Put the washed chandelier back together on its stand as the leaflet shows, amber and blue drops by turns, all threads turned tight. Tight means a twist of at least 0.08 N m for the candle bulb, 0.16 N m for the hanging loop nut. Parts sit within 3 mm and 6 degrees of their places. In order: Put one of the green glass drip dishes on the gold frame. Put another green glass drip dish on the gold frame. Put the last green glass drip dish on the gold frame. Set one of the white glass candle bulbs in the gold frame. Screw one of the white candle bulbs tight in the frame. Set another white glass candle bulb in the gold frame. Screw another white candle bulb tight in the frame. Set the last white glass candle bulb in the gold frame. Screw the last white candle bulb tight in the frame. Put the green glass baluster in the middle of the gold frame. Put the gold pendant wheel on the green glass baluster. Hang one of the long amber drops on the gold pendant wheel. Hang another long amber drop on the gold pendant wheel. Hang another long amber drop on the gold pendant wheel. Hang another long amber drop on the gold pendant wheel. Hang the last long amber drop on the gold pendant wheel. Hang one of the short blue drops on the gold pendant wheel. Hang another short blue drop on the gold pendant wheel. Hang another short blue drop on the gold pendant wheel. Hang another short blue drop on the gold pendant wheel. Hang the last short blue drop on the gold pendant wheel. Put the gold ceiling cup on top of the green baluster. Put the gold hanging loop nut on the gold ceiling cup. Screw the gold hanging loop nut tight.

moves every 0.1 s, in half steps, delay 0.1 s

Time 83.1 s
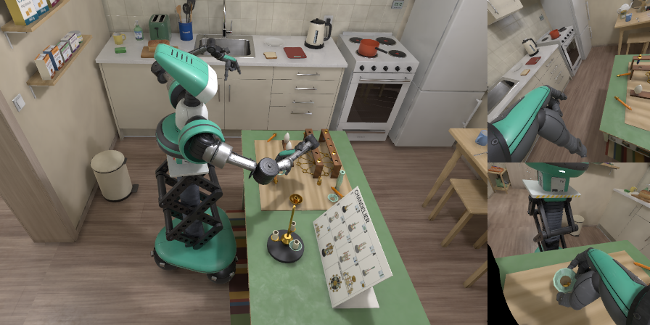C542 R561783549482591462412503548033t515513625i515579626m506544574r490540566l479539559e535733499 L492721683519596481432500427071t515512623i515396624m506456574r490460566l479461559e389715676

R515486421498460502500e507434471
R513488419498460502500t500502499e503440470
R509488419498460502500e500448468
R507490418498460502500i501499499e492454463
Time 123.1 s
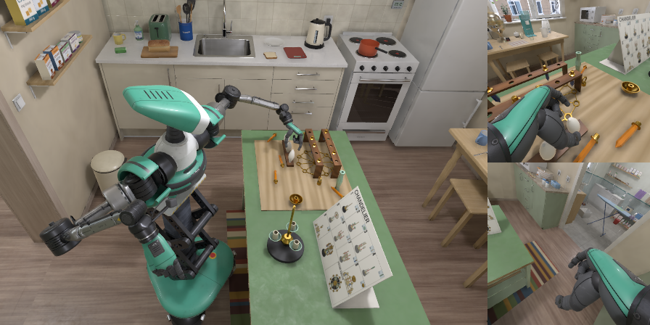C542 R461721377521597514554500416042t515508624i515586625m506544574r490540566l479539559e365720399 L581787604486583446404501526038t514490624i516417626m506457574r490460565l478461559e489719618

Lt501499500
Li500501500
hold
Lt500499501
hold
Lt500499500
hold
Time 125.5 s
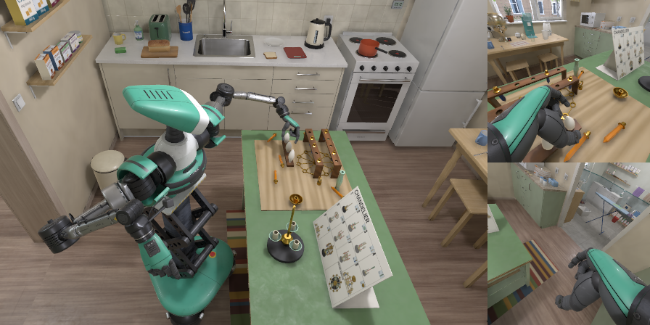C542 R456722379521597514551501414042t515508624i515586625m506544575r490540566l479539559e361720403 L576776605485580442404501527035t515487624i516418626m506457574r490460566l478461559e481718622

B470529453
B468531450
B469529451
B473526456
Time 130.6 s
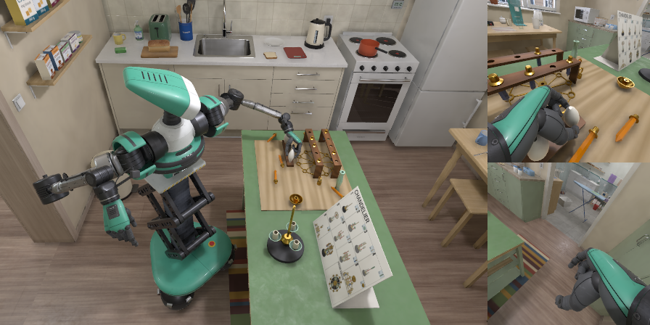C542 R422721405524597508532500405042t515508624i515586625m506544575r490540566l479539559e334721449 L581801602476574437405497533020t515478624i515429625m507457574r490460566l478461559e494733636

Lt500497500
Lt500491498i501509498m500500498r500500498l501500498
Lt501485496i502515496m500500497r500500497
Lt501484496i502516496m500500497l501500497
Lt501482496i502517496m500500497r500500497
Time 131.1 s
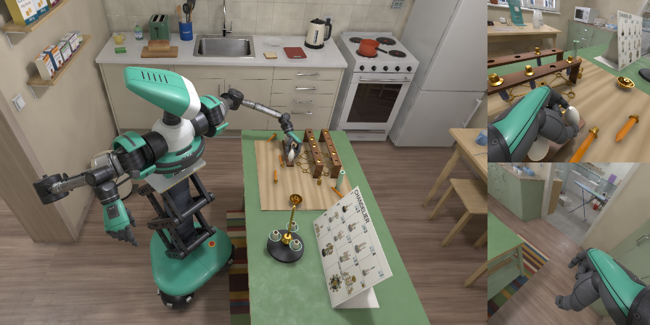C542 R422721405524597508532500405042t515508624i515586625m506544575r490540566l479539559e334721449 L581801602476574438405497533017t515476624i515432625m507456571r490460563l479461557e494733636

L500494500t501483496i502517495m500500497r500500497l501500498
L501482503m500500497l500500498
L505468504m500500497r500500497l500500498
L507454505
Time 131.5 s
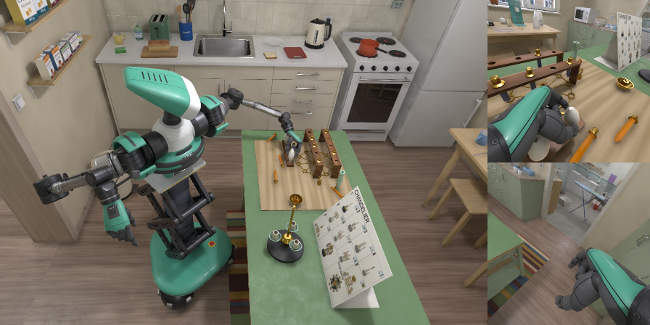C542 R422721405524597508532500405042t515508624i515586625m506544575r490540566l479539559e334721449 L581798602476574437405497532017t515476624i515432625m507456568r490460560l479460555e493732637

L513444494500504500500m500500497r500499497l500499498
L520436476503510499500
L529432453503516497500m500500497r500499498l500499498
L531432437505520498500
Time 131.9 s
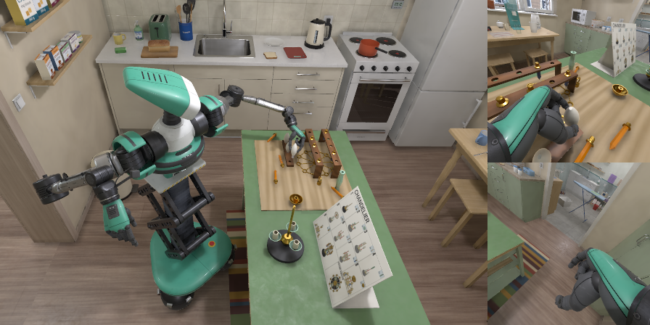C542 R422721405524597508532500405042t515508624i515586625m506544575r490540566l479539559e334721449 L584788600474575439407497536017t515476624i515432625m507456565r490459558l478460553e494729637

L532438429505520498500
L529444425503520497500m500499499r500499499l500499499
L524454432503518497500
L517464440503516499500
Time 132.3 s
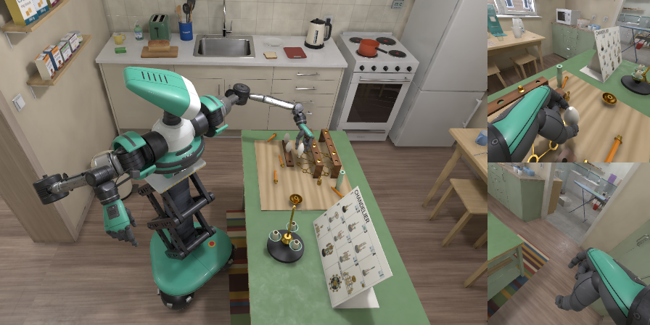C542 R422721405524597508532500405042t515508624i515586625m506544575r490540566l479539559e334721449 L591775584467578446414498550017t515476624i515432625m507456563r490458556l478458551e505723633

L514474454501512498500m500499500r499498499
L509482467501508498500
L505490481501504498500
L501496492
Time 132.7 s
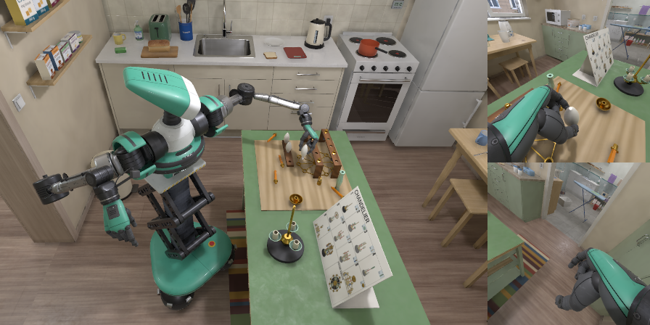C542 R422721405524597508532500405042t515508624i515586625m506544575r490540566l479539559e334721449 L592771576464579450417498556018t515476624i515432625m507455563r490457556l478458551e509721631

L501498498
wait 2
B500500499
B506495490
B515485473
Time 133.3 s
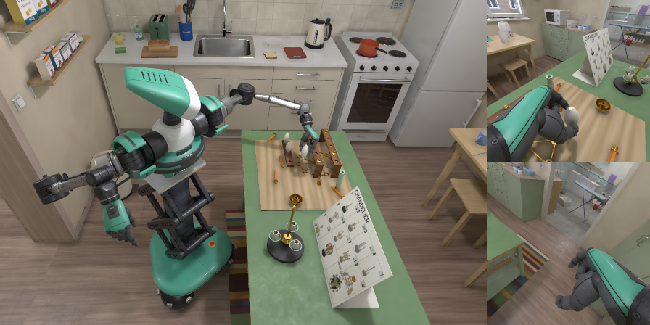C542 R421721405524597508532500405042t515508624i515586625m506544575r490540566l479539559e333721449 L593771576464579450417498556018t515476624i515432625m507455563r490457556l478458551e510721629

B526475455
B533468443
B537464437
B535464437
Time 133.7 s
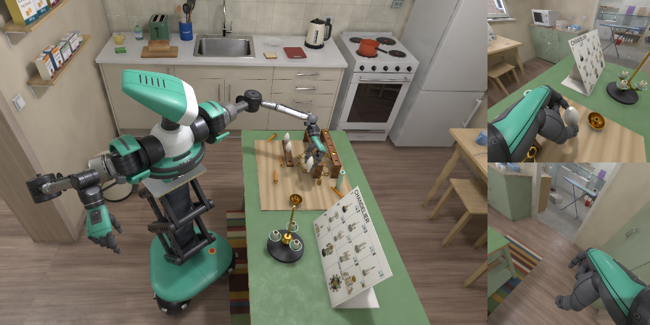C542 R406721392525597505519500402042t515508624i515586625m506544575r490540566l479539559e322721447 L598771539458578454425499566018t515476624i515432625m507455563r490457556l478458551e524721599

B531469445
B522478460
B512488479
hold
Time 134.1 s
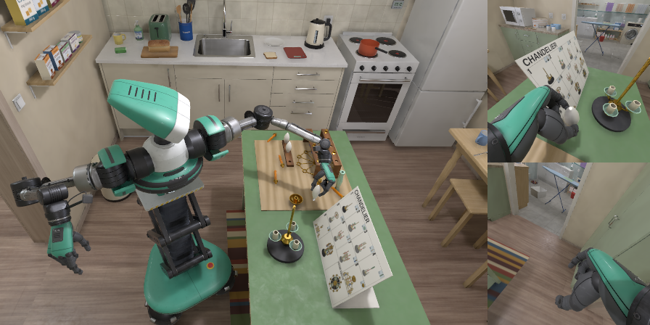C542 R386722379526597502505501400042t515508624i515586625m506544575r490540566l479539559e313721446 L596770499452579461435498576018t515476624i515432625m507455563r489457556l478458551e531721574

hold
hold
hold
hold
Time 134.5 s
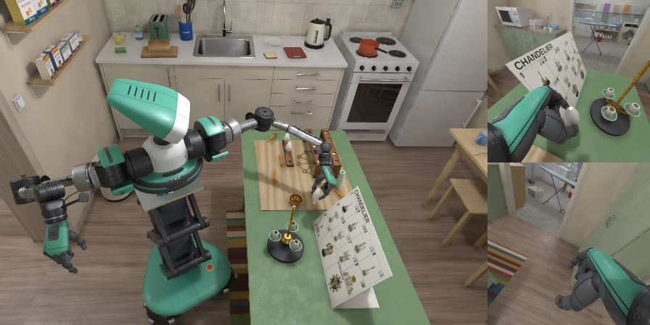C542 R386721381525597501505500400042t515508624i515586625m506544575r490540566l479539559e313721446 L597771499452578461435498576018t515476624i515432625m507455563r489457556l478458551e531721574

hold
hold
hold
L499494488500504500500
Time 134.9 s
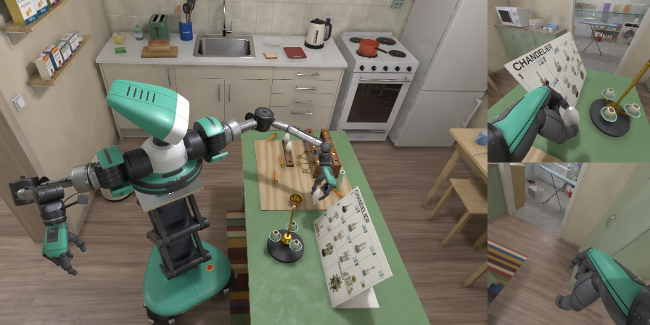C542 R386721380525597502505500400042t515508624i515586625m506544575r490540566l479539559e313721446 L597770498452579461435498576018t515476624i515432625m507455563r489457556l478458551e531721574

L499488472502508498500
L497478451502512496500
L494474437502514496500
L488470418502520496500
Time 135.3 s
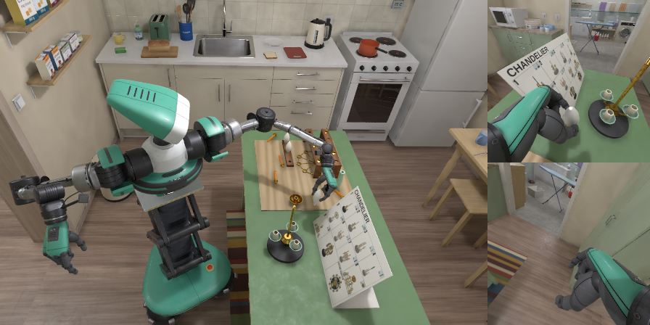C542 R386721380525597502505500400042t515508624i515586625m506544575r490540566l479539559e313721446 L596768492451580465440499580018t515476624i515432625m507455563r489457556l478458551e535719569

L481472404505524494500
L474474395505526494500
L466480392503526494500
L456488395503526494500
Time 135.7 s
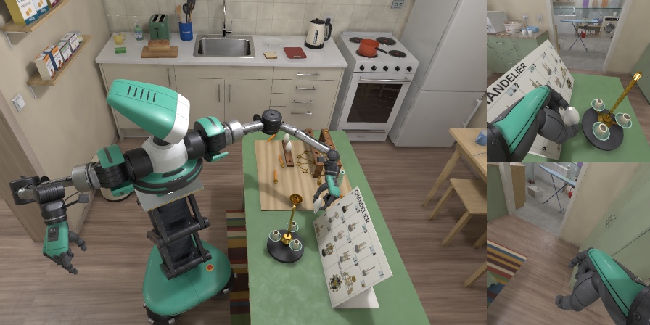C542 R386721380525597501505500400042t515508624i515586625m506544575r490540566l479539559e313721446 L592762473449582476454498589018t515476624i515432625m507455563r489457556l478458551e543715557

L445498402503526494500
L438510412503524494500
L435520423503522494500
L439528442502518496500
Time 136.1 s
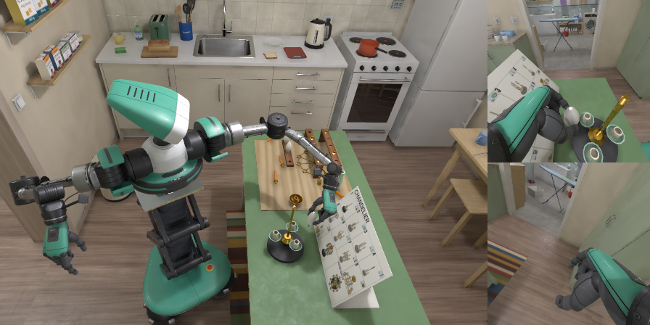C542 R386721380525597501505500400042t515508624i515586625m506544575r490540566l479539559e313721446 L581763454449585487471497596018t515476624i515432625m507455563r489457556l478458551e547713547

L448530459502514498500e508496475
L464528476502510498500e506492482
L477522488502506498500
L490514495
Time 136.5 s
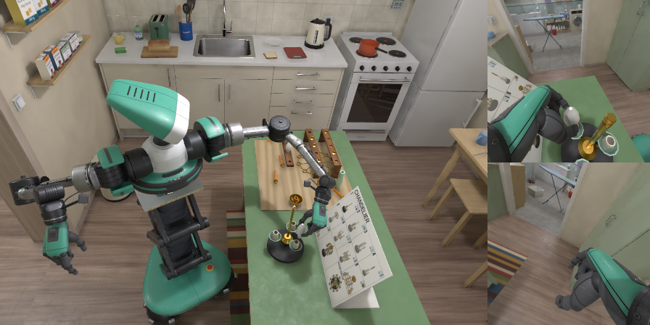C542 R386721380525597502505500400042t515508624i515586625m506544575r490540566l479539559e313721446 L571769446449586493480496598018t515476624i515432625m507455563r489457556l478458551e548712543

hold
hold
L500500502
hold
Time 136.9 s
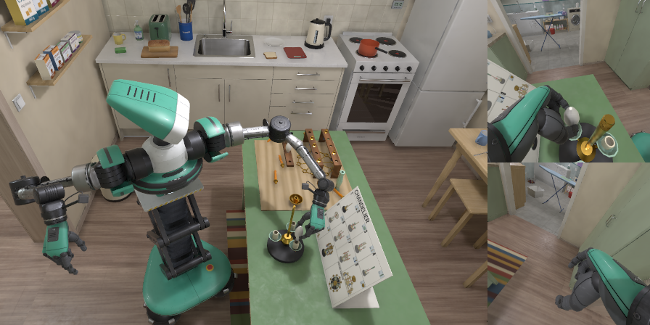C542 R386721380525597502505500400042t515508624i515586625m506544575r490540566l479539559e313721446 L570770446449586494480495598018t515476624i515432625m507455563r489457556l478458551e548712542

hold
hold
L500508500500500502500
L500518500
L500522500
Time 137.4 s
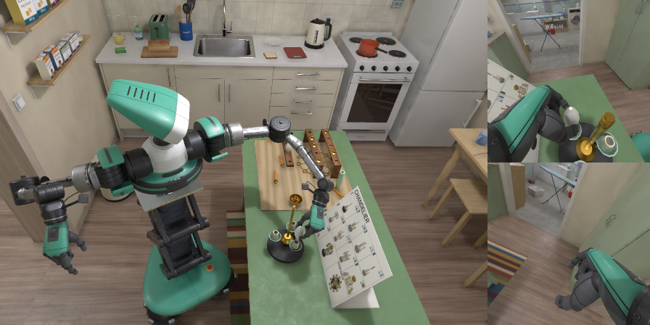C542 R386721380525597502505500400042t515508624i515586625m506544575r490540566l479539559e313721446 L570772446449586494481495598018t515476624i515432625m507455563r489457556l478458551e548712542

L500520500
L500518500
L500516500498502500500
L500508500498506500500
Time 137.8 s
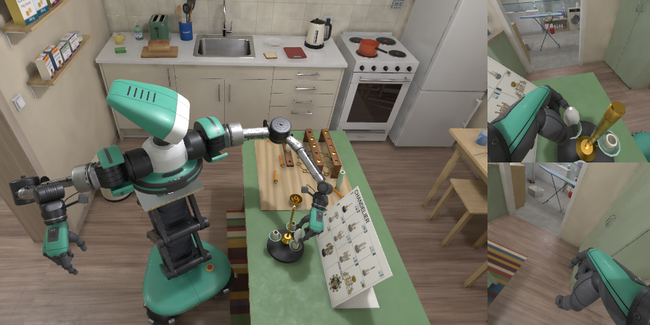C542 R386721380525597502505500400042t515508624i515586625m506544575r490540566l479539559e313721446 L570776446448585494481496598018t515476624i515432625m507455563r489457556l478458551e549713541

L500502500500512500500
L498502498502520500500
L498502498500528500500
L498502496500534500500
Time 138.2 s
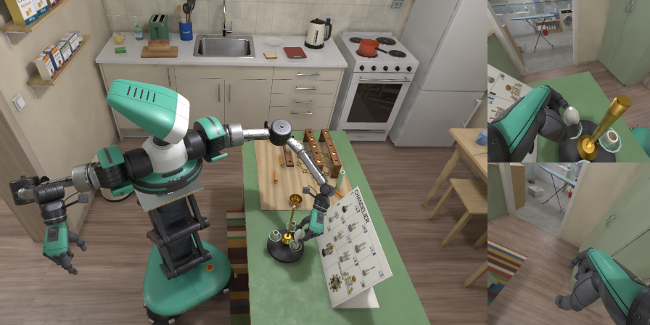C542 R386721380525597501505500400042t515508624i515586625m506544575r490540566l479539559e313721446 L570776446448586500493496600018t515476624i515432625m507455563r489457556l478458551e550713536

L498502498500536500500
L498502498500536500500
L496502498500536500500
L496502498502538500500e500516440
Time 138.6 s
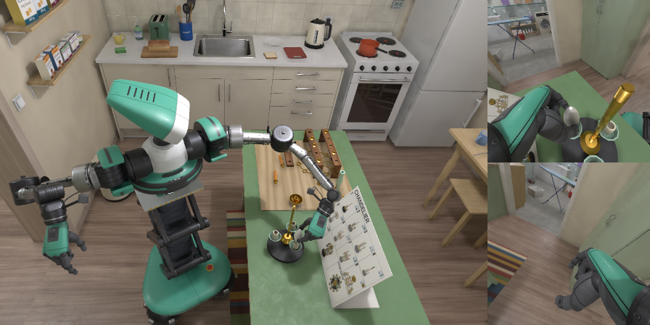C542 R386721380525597501505500400042t515508624i515586625m506544575r490540566l479539559e313721446 L570776445450586512518496598018t515476624i515432625m507455563r489457556l478458551e551714525

L496502498502538500500
L496502498500534500500
L496502498500532500500
L496502500500526500500
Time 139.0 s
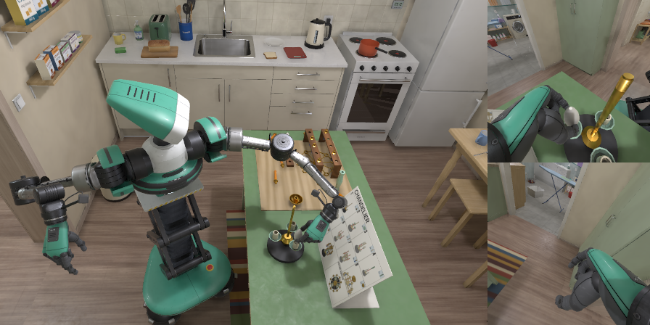C542 R386721380525597501505500400042t515508624i515586625m506544575r490540566l479539559e313721446 L570776445455586524541496591018t515476624i515432625m507455563r489457556l478458551e550717514

L498502500500518500500
hold
L498502502502504500500
Lt500482495i503516496
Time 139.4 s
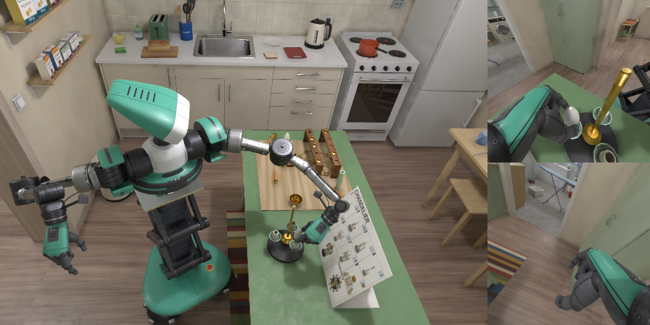C542 R386721380525597502505500400042t515508624i515586625m506544575r490540566l479539559e313721446 L570776445457586528548496588018t515476624i515432625m507455563r489457556l478458551e549718510

hold
L498502502500500500500
hold
hold
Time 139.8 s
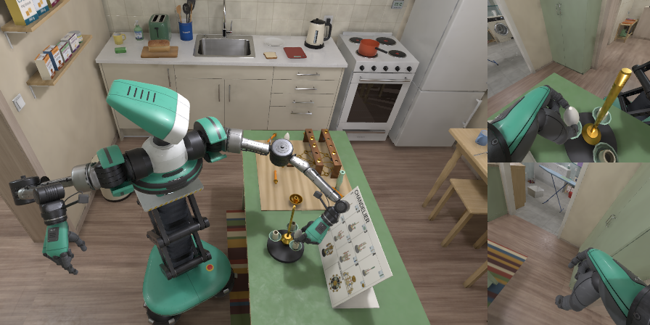C542 R386721380525597502505500400042t515508624i515586625m506544575r490540566l479539559e313721446 L570776445457586528548495587018t514476624i515432625m507455563r489457556l478458551e549718509

Lt501487497i502513497
Lt500496499i500504499
Lt500501500i500499500
Lt500501500
Lt500501500i500498500
L500500500t500502500i500498500
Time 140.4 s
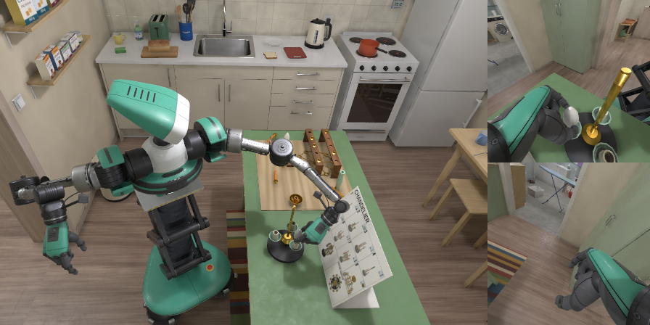C542 R386721380525597502505500400042t515508624i515586625m506544575r490540566l479539559e313721446 L570777445457586528548495587021t514478624i515430625m507455563r489457556l478458551e549718510

Lt500504500i500495500m500501502r500501501l500501501
Lt501504500m500501505r500501502l500500503
Lm500500506r500502506l500501504
Lt501501500m500500506r500501504l501503504
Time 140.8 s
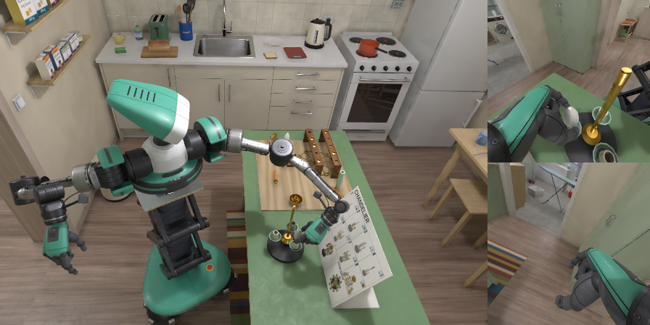C542 R386721380525597502505500400042t515508624i515586625m506544575r490540566l479539559e313721446 L570777445457586528548495587027t515482624i515425625m507456567r490458558l478459554e549718509

Lm499500506r500501506l501502505
L506498501498494500500m499501505r500501505
L510500501498486500500e504508520
L518500502498476500500l501500502e505510533
